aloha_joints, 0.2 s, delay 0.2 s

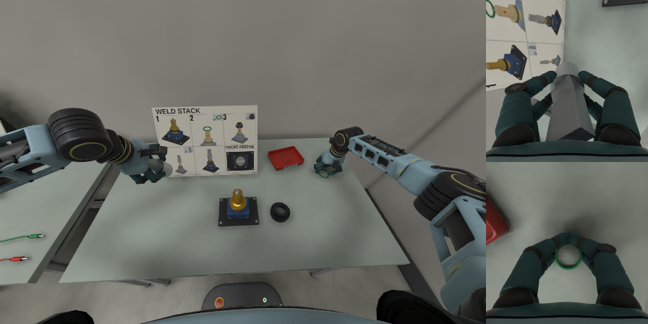R joints 66 49 -80 60 77 -67 114, 583 -402 18, 15 -3 -99, -20 -98 0, 0, tips 19 -4 131, 19 8 131, -19 32 131, -19 -28 130. L joints 100 76 -93 133 76 -76 62, 451 241 233, 44 -6 -90, -90 -5 -43, 29, tips 19 23 131, 19 -22 131, -19 -22 131, -19 23 131. Torso joints 690. Base. Camera 131 -3 607, 66 -3 -75, -5 -100 0
[1.739, 1.318, -1.621, 2.318, 1.326, -1.329, 1.075, 0.26, 0.019, 0.023, 0.131, 0.019, -0.022, 0.131, -0.019, -0.022, 0.131, -0.019, 0.023, 0.131, 1.153, 0.853, -1.403, 1.048, 1.340, -1.162, 1.993, 0.00, 0.019, -0.004, 0.131, 0.019, 0.008, 0.131, -0.019, 0.032, 0.131, -0.019, -0.028, 0.130, 0.690, 0.000, 0.000, 0.000]

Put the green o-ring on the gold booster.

[1.742, 1.321, -1.619, 2.322, 1.328, -1.332, 1.076, 0.13, 0.017, -0.003, 0.120, 0.020, 0.018, 0.107, -0.018, 0.016, 0.109, -0.018, -0.018, 0.106, 1.164, 0.873, -1.396, 1.082, 1.341, -1.179, 2.003, 0.00, 0.019, -0.002, 0.130, 0.019, 0.006, 0.130, -0.019, 0.028, 0.131, -0.019, -0.025, 0.131, 0.690, 0.000, 0.000, 0.000]
